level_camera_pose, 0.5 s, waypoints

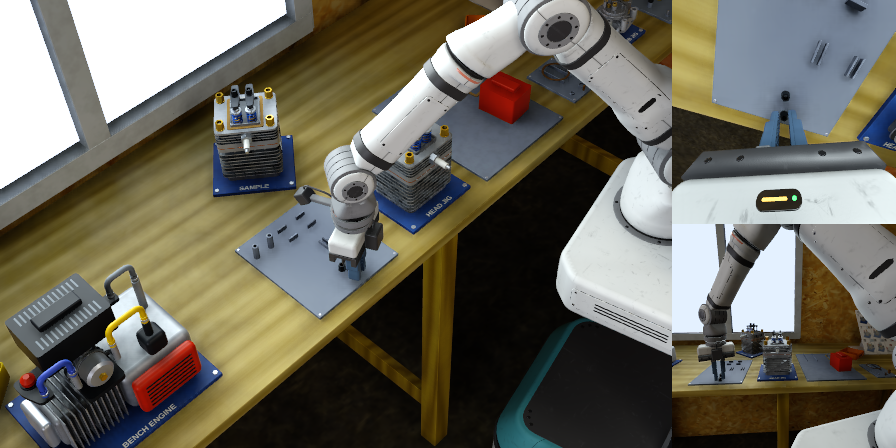R -39 1227 1010, 0 100 0, 36 0 93, 12. Base. Camera 1247, -4 74 67, 100 6 0
R490807503500600500536500593012 B500500500

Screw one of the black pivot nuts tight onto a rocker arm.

R491804503500600500534500594007
